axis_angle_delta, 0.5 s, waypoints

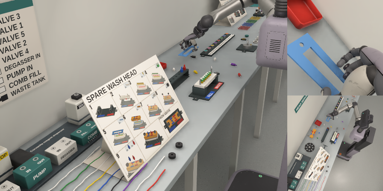R 549 -189 78, 1 0 -100, 100 -3 1, 28, tips 13 12 91, 13 68 92, 6 38 53, -8 36 47. Base. Camera -190 1431 711, 49 -75 -45, -85 -53 -5

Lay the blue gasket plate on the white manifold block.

position: -13.1 16.5 3.4; rotation: -0.02 0.41 0.91 1.0; gripper: 1.3; thumb: 0.0 0.7 -0.2; index: 0.1 -0.9 -0.2; middle: 0.0 0.0 0.0; ring: 0.0 0.0 0.0
base: 0.0 0.0 0.0
